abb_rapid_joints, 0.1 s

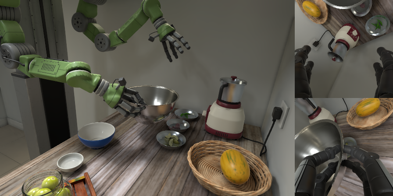R joints -3 -38 46 81 56 -52 83, 515 -58 181, 69 50 -53, 29 -85 -44, 0, tips 18 -11 145, 18 1 143, -18 7 146, -18 -6 146. L joints 4 -27 71 87 142 114 93, 555 228 371, 61 4 -79, -56 73 -39, 126, tips 18 74 147, 18 -74 147, -18 -74 147, -18 74 147. Torso joints 819. Camera 816 -614 457, -41 84 -34, 89 45 4
T_ROB_R: MoveAbsJ [-2.8,-38.0,46.3,81.4,55.7,-51.8,82.8], vmax, fine, tool0;
T_ROB_R: g_MoveTo 0.0;
T_ROB_R: Set_thumb [18.1,-11.3,145.4];
T_ROB_R: Set_index [18.4,1.2,143.3];
T_ROB_R: Set_middle [-18.4,7.0,146.1];
T_ROB_R: Set_ring [-18.4,-6.5,146.2];
T_ROB_L: MoveAbsJ [3.6,-27.1,70.9,87.0,142.3,113.9,92.7], vmax, fine, tool0;
T_ROB_L: g_MoveTo 126.1;
T_ROB_L: Set_thumb [18.4,74.0,146.6];
T_ROB_L: Set_index [18.4,-74.1,146.5];
T_ROB_L: Set_middle [-18.4,-74.1,146.5];
T_ROB_L: Set_ring [-18.4,74.1,146.5];
Set_torso [819.2];

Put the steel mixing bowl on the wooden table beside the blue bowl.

T_ROB_R: MoveAbsJ [-4.2,-39.0,45.2,82.5,62.7,-56.7,77.1], vmax, fine, tool0;
T_ROB_R: Set_thumb [18.8,12.6,131.5];
T_ROB_R: Set_index [17.4,-23.8,127.3];
T_ROB_R: Set_middle [-19.4,-28.2,122.8];
T_ROB_R: Set_ring [-19.4,27.5,122.0];
T_ROB_L: MoveAbsJ [3.6,-27.2,70.9,87.1,142.3,113.9,92.7], vmax, fine, tool0;
